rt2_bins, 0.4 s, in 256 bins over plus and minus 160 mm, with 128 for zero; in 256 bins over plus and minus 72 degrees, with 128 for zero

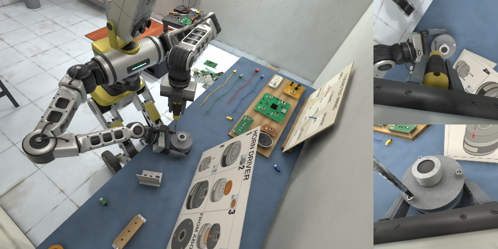R 439 -52 805, 56 66 -50, 76 -65 0, 92. L 403 -58 996, 1 0 -100, 82 57 1, 32. Base. Camera 749 -440 1538, -39 51 -77, 71 69 10

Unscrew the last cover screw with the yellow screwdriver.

0 128 128 128 128 128 128 51 128 128 128 128 128 219 214 128 128 128
